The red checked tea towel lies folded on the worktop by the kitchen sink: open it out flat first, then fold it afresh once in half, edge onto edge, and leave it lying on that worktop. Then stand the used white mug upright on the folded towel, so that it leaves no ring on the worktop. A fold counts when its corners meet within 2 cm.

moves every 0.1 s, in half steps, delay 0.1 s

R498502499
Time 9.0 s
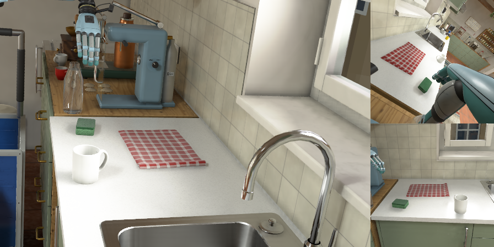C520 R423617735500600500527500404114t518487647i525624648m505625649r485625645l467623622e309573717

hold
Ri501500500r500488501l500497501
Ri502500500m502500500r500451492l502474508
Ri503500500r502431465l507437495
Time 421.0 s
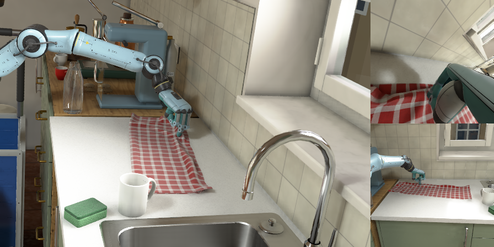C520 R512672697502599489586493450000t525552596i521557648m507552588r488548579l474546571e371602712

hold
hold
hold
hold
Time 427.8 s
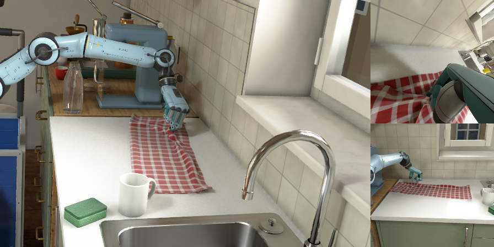C520 R506669701480598491571508431000t525552596i521557648m507552588r488548579l474546571e380609716

R520458499501496498500
R527464495500486494500
R536470490498474487500
R537474486500468483500
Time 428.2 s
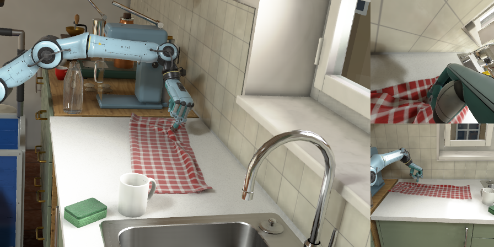C520 R511662701483598490576507435000t525552596i521557648m507552588r488548579l474546571e383611716

R535482487500470481500
R522490491500478487500
hold
hold
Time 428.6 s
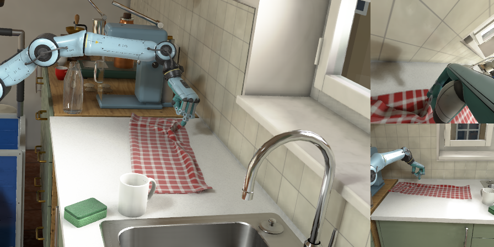C520 R516660699491599488584501446000t525552596i521557648m507552588r488548579l474546571e381609714

hold
R496500499501500498500
hold
hold
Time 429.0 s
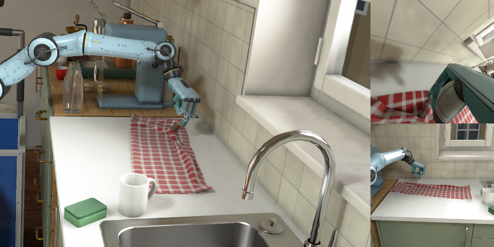C520 R516660699492599488585500447000t525552596i521557648m507552588r488548579l474546571e380609713

R479510492499512504500
R464522489497524508500
R456530486497528509500
R461530490497524509500
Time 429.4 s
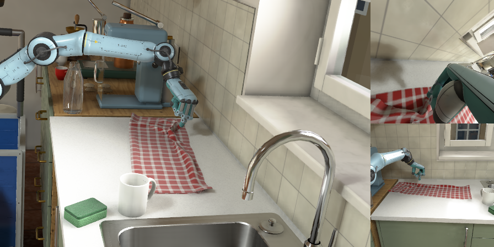C520 R513662698489599488580502441000t525552596i521557648m507552588r488548579l474546571e380608714

R472530494
R482530498
R485530499
R490528498
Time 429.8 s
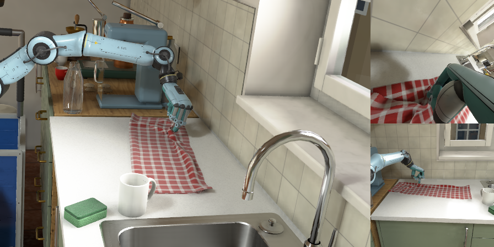C520 R509666697485598488575503434000t525552596i521557648m507552588r488548579l474546571e379608714

R492526499
R492522499
R494520500
R496518501
